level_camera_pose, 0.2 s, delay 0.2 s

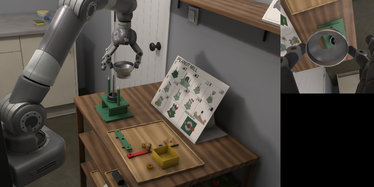R -58 561 1423, -1 100 0, -99 -1 -11, 94, tips 0 -60 176, 30 95 176, 0 57 178, -30 95 176. Camera 855, 2 45 89, 100 -4 0
R486640606499600500401499489094t500500500i500500500m500500500r500500500

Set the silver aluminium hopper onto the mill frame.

R474642617499600500402499480079t500529497i500500499m500456492r500500499
